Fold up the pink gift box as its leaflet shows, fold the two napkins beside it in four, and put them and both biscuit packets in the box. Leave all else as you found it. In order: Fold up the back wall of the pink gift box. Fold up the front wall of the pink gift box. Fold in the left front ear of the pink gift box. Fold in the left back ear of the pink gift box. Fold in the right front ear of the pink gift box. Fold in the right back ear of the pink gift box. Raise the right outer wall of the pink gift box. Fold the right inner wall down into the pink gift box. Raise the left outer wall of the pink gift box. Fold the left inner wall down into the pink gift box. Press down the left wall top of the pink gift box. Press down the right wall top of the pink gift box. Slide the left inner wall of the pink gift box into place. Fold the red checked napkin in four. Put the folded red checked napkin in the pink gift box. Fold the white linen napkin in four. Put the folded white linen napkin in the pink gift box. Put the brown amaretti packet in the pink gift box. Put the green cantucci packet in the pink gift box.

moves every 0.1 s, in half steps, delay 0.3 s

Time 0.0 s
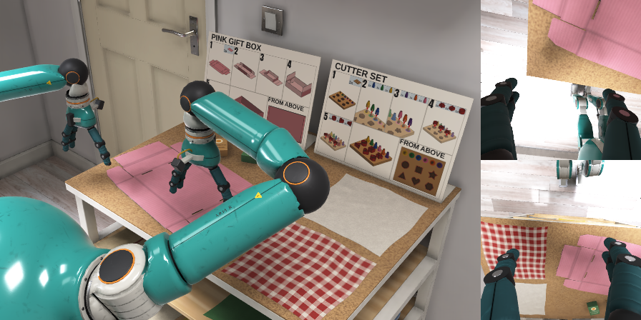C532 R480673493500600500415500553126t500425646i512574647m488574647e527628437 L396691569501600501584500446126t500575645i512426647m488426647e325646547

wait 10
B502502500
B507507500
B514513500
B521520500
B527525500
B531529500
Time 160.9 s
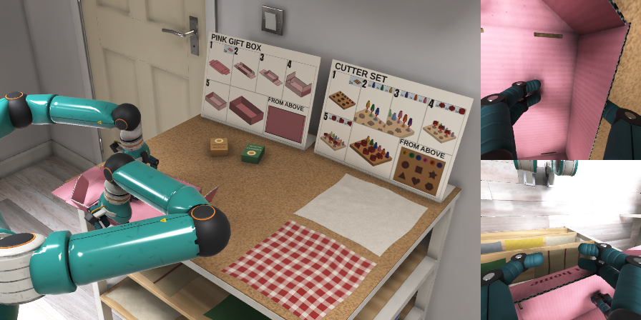C532 R421716510476596518424470557047t500468629i512531631m488531631e486658444 L432717565508599511554487583065t500543643i512462644m488461644e354661570

Li500486501m500488501
Lt500500499m500488501
Li500485500
Lm500487501
R503500504 L496518493505500497500i500485500
R505500505 L496518493507500496500m500487501
R505500505 L496516493509500496500m500487501
R505502507m500499500 L496516493511500494500t500500501
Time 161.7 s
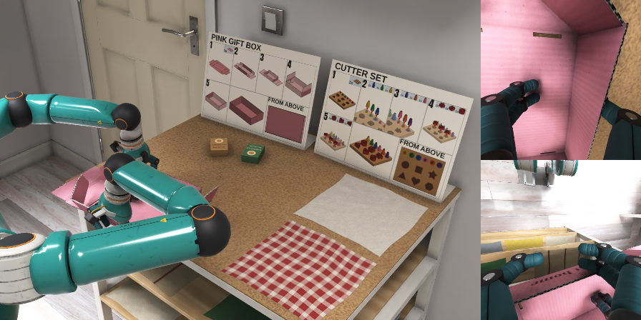C532 R421716510476596518424470557047t500468629i512531631m488532631e486658444 L433717565508599512554486583067t500543642i512458644m488460644e354661570

R506502509 L496516493513500491500i500488501m500487501
R506502509 L494516491515500491500i500489501
R506500509 L494514491516500491500m500487500
R508500511 L494514491516500491500
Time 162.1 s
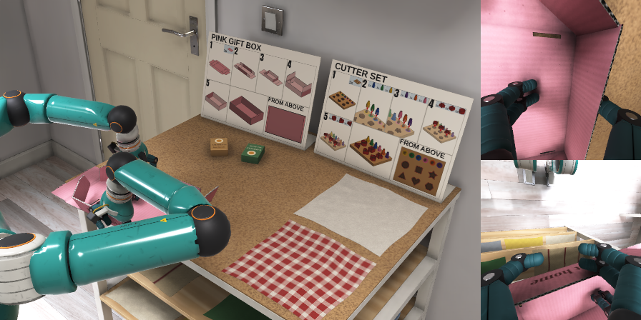C532 R422716511476595518423470557047t500468629i512531631m488532631e485659444 L432716565512598518553479582069t500544643i512457644m488459644e352660571

R508500511 L496516493516500491500m500486500
R506502511 L496516493516500491500i500490501m500487500
R506502511 L496516493515500491500t500499499
R508502509 L496516493513500491500
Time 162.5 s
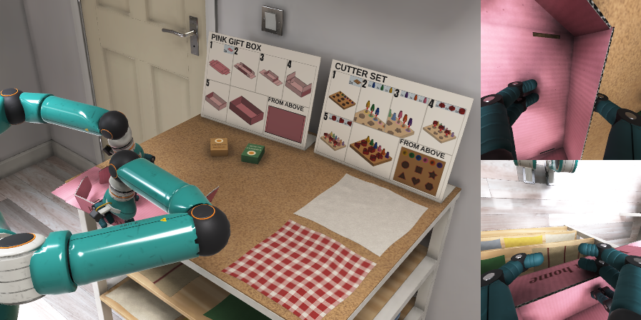C532 R423716513476595518423470557047t500468629i512531631m488532631e485659445 L432715564519594528551467579070t500544643i512457644m488458644e350659572

R505502507 L496516493511500494500t500498499i500491501
R505502507 L497518495511500494500i500492502
R505502507 L497518495509500494500
L497518496505500497500t500498500
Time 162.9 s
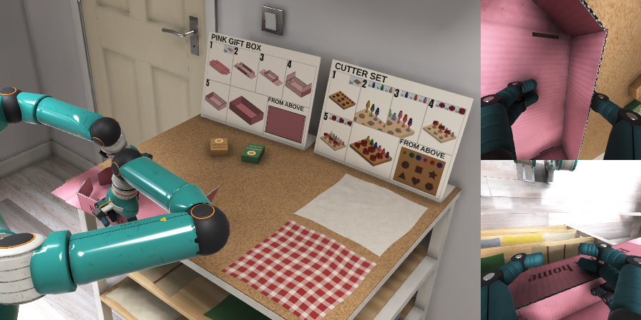C532 R425716515476595518423470557047t500468629i512531631m488532631e485659446 L432714564524590537549456576071t500544643i512456644m488457644e349659573

hold
Li500493501m500489500
Lt500496500
hold
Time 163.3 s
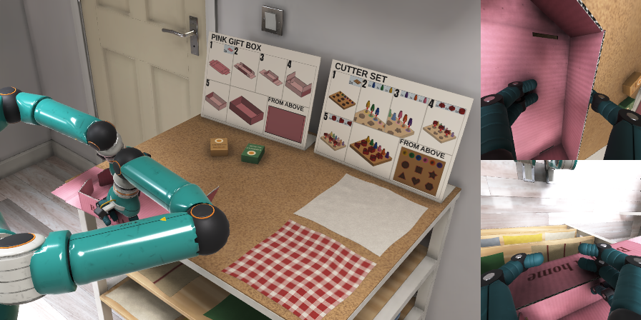C532 R425716516476595518423470557047t500468629i512531631m488532631e485659446 L431713563526588540547452574071t500545643i512456644m488457644e349659573

R500500492 Lm500490500
R497498476 Lt500496500i500494501
R497494464
R500494461 Lt500495500m500491500
R509494465 Li500495502
R519492474500498500500e505484464
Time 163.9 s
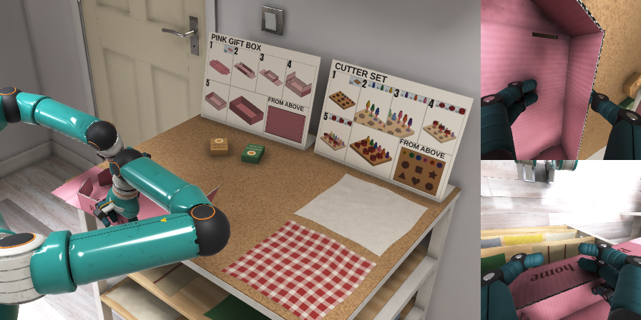C532 R425716513476596518423470557047t500468629i512531631m488531631e485659444 L431713563526588540547452574071t500544643i512456644m488457644e349659573

R532492475500496500500 Li500496502
R541492471 Lm500492501
R550490465498496500500 Lt500494500
R557490460 Li500496501
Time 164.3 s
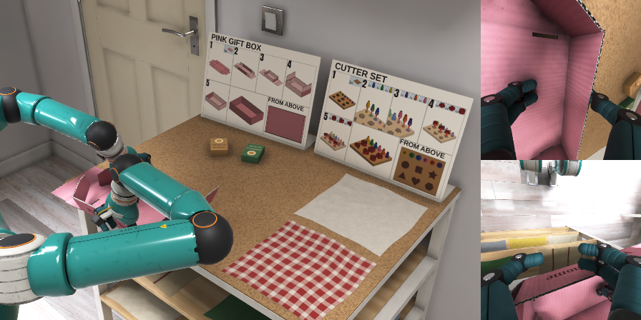C532 R427714506476596518423470557047t500468629i512531631m488531631e487656437 L431713563526588540547452574071t500544643i512456644m488457644e349659573

R567490456500496500500 Lt500493499m500493500
R574490453500496500500 Li500497501
R578488450500496500500 Lt500493499
R578488452500496500500 Lt500493499m500494501
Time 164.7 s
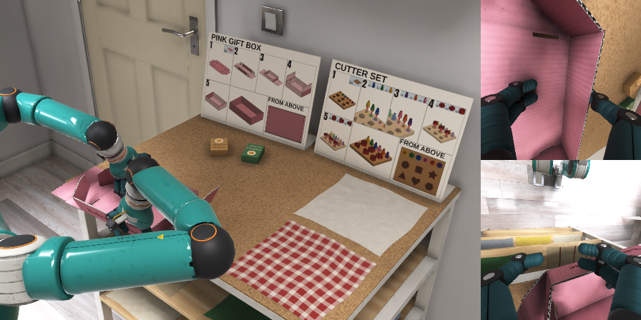C532 R437712498476596517422471555047t500468629i512531631m488531631e488654423 L431713563526588540547452574071t500544643i512457644m488456644e349659573

R583486457 Lt500492499
R593488465 Li500498501
R596490479 Lm500495501
R589490495e498492498 Lt500492499
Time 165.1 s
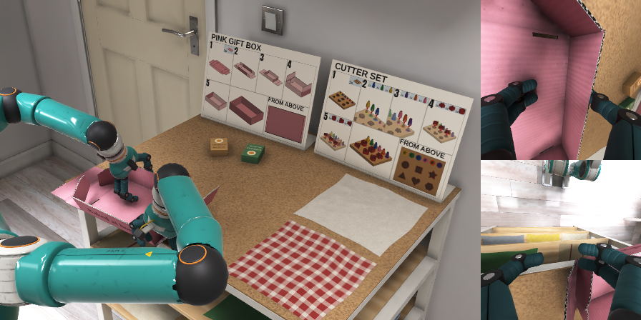C532 R454709488475595517420470552047t500468629i512531631m488531631e485650405 L431713563526588540547452574071t500544643i512457644m488456644e349659573

R570490515498498498500 Li500499501
R550490537 Lt500491499m500496501
R535494550
R534494558
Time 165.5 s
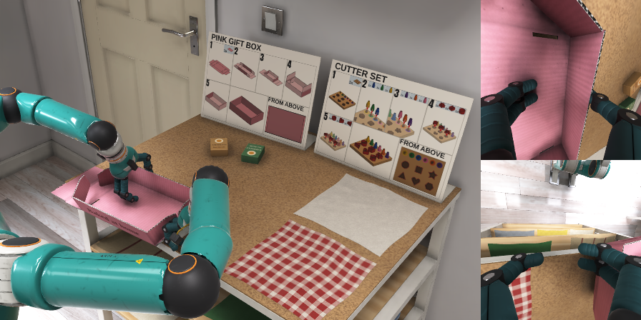C532 R473706483475595516420470552047t500468629i512531631m488531631e483647399 L431713563526588540547452574070t500544643i512457644m488456644e349659573

R534496556 Li500500501m500497501
R529496553 Lt500490499
R524498546
R520500541
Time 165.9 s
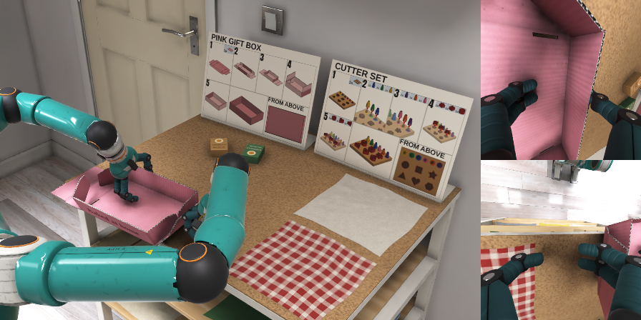C532 R482704492475596515419471551047t500468629i512531631m488531631e486650410 L431713563526588540547452574070t500543643i512457644m488456644e349659573

R518502537 Lm500498501
R515502536
R511502526 Lt500489499
Lm500499501
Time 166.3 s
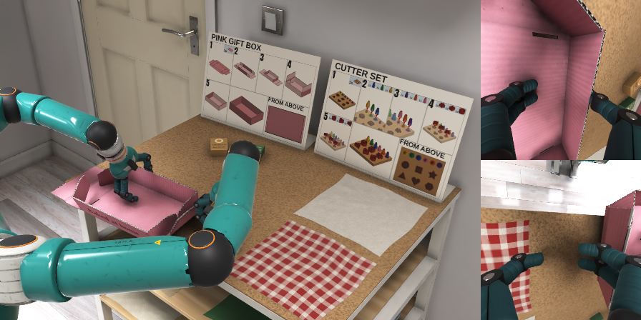C532 R488704503475596515419471551047t500468629i512531631m488531631e488653421 L431713563526588540547452574070t500543643i512458644m488456644e349659573

hold
R500500502 Li500499500
Li500499500
Lt500489498i500500499m500500501
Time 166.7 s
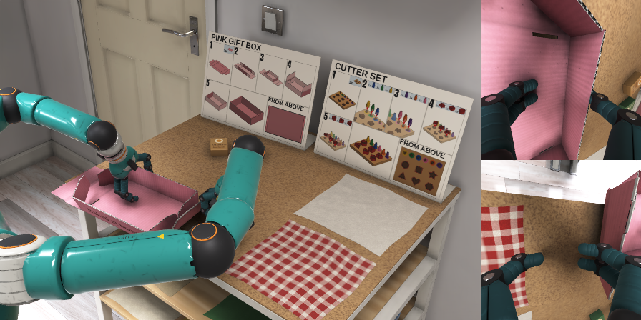C532 R490704508475596515420471552047t500468629i512531631m488531631e488655426 L431713563526588540547452574069t500543643i512458644m488457644e349659573

Li500499500
R498500500 Li500500501
R485496509e501492504 Lt500489499i500500501
R473492520e500492512
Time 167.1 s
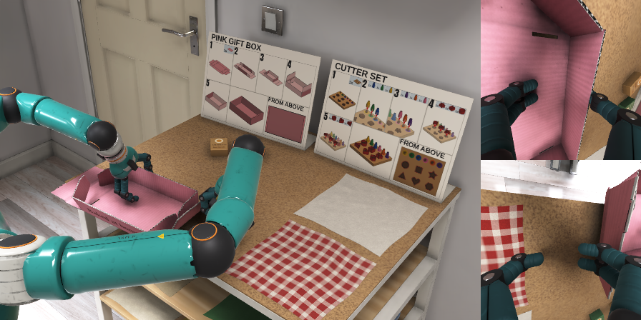C532 R490704508475596516419471552047t500468629i512531631m488531631e488655427 L432713564526588540547452574068t500542642i512458644m488457644e349659573

R464490525e499494516
R462492526
R461492528 Li500499500
R457490529
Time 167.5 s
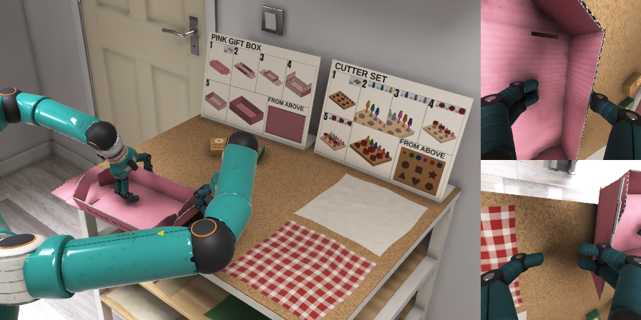C532 R486702511475596516419471552047t500468629i512531631m488531631e488654428 L432713564527588540547452574067t500542642i512459644m488458644e349659573

R457490529
R459494529m500501500 Li500498500
R461498528 Lt500490500
R464502525
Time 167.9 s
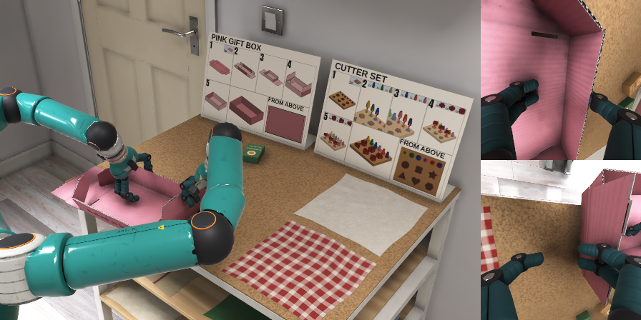C532 R476700517475596516419471552047t500468629i512531631m488531631e487653433 L432713564527588540547452574067t500542642i512459644m488458644e349659573

R469504520e497496515
R475506517 Lm500498502
R477510517 Li500498501
R477512517i500501499
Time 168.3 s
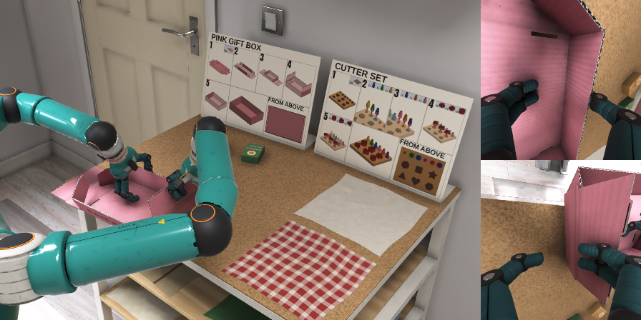C532 R468700522475596516419471552047t500468629i512531631m488531631e486654438 L432713564527587541547451574067t500542643i512458644m488458644e349659573

R478512515
R480512512 Lt500490499
R489510508
Lm500497501
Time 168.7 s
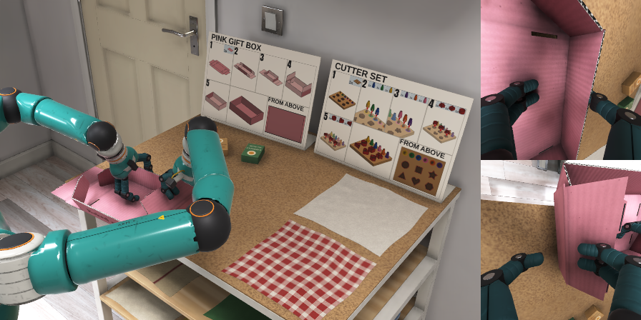C532 R463702525475596516420471552046t500468629i512531631m488531630e486654442 L432713564527587541547451574067t500542643i512458644m488459644e349659573

Rm500503501
Ri500502501 Li500497500
Lm500497500
R495506505
R491508508m500504502
R487512509i500502502
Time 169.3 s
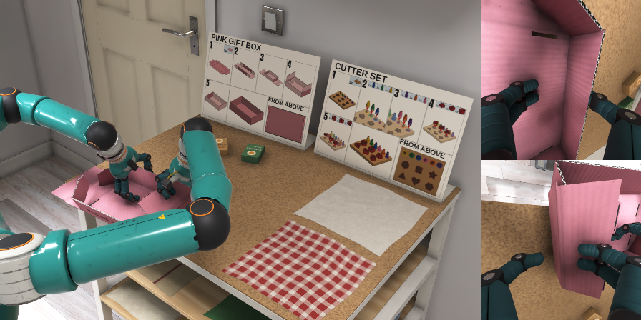C532 R461703527475596516420470551046t500468629i512531630m488530630e485654443 L432713564527587540547451574067t500542643i512458644m488459644e349659573

R485514509i500503502
R487518509m500505502 Lt500491499m500497501
R489520508
R491522506
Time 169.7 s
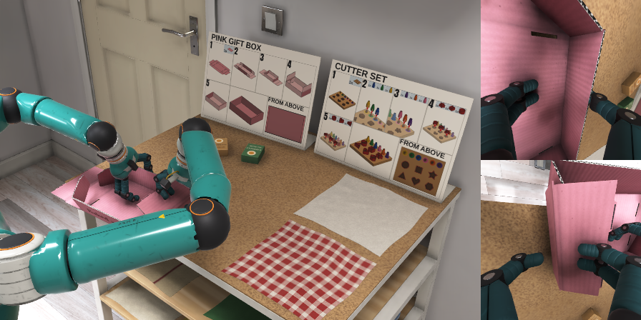C532 R460704528475596516420470552046t500468629i512531630m488530630e485655444 L432713564527587541547451574067t500542643i512458644m488458644e349659573

R493522504
Ri500504502m500504502
hold
Rm500503502
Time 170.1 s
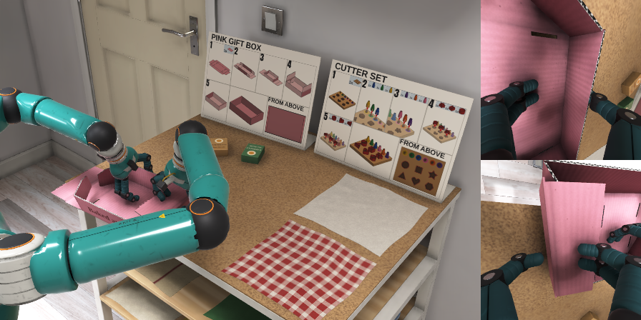C532 R458706529475595516420470552046t500468629i512530630m488532630e485656446 L432713564527587541547451574067t500542643i512458644m488458644e349659573

Lm500496501
Rm500502502 Li500497501
R498514500
R498518502i500504502 Lt500492498
R498522502i500504502
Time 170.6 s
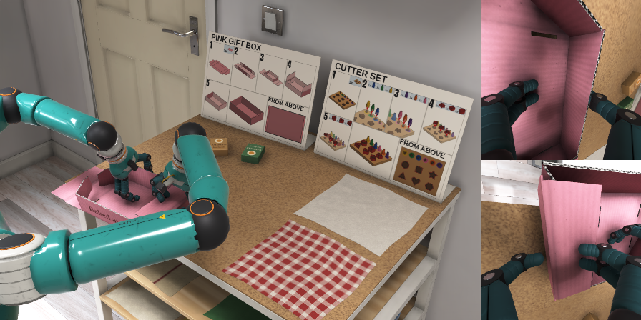C532 R457707529475595516420470552047t500468629i512531630m488533630e485657446 L432713564527587541547451574067t500542643i512458644m488458644e349659573

R498522500i500503502m500501502
R500524500i500502502 Li500496501
R500526498
R502526498i500500502
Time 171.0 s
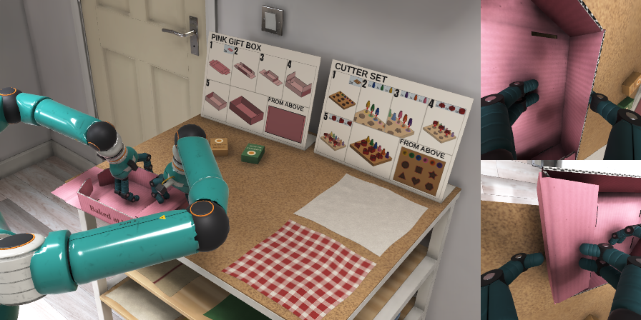C532 R457709530475595517420470551048t500468629i512534631m488533630e485658446 L432713564527587541547451574067t500542642i512459644m488459644e349659573

R504528497m500501503
R504532497i500498501 Lt500491500
R500502502500500500500 L502502502500500500500m500495501
R500500500496500499500i500497502
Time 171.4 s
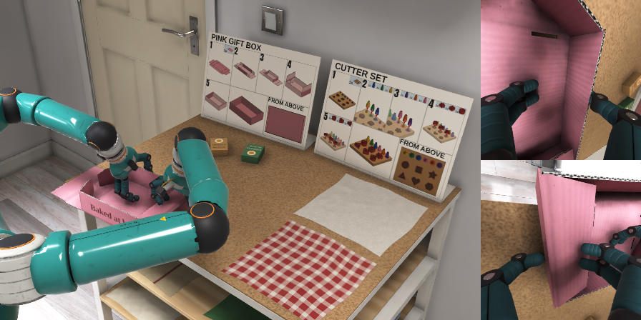C532 R457710530474595518420469551049t500468629i512535631m488533630e485658446 L432713564527588540547452574067t500542642i512459644m488459644e349659573

R500504500495500497500i500497501 Li500496500m500496500
Ri500497500m500499501 Lt500496500i500498500
Li500499500m500499500
Lt500498500
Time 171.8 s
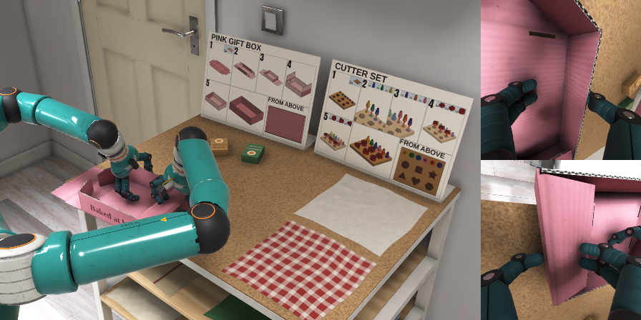C532 R456709530473595517420468551048t500468629i512533632m488533632e485659446 L432713564526588540547452574065t500538642i512456645m488456645e349659573

R502508498i500497499 L500504498i500500499
R500508498497500496500 L500492498498500502500t500499499m500500499
Rm500499500 L502476500496500503500i500501499m500501499
L502466502496502503500t500501499i500502500m500502499
Ri500498499 L503466504497502505500t500502500m500502500
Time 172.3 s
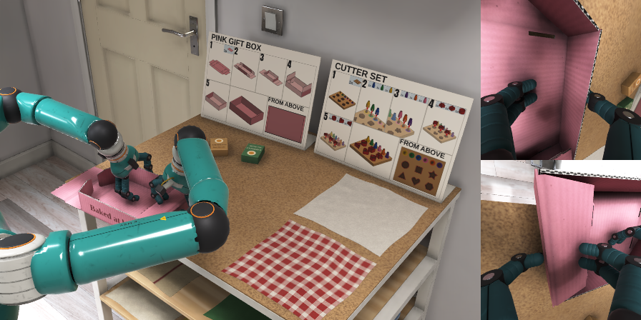C532 R456709530474595517420469551048t500468629i512532632m488532632e485658446 L432713564527588540547452574066t500538643i512456644m488456644e349659573

L501476504493500507500t500505501
L500482500489500508500
L499486494485500509500
Rm500499500 L496488489482500510500
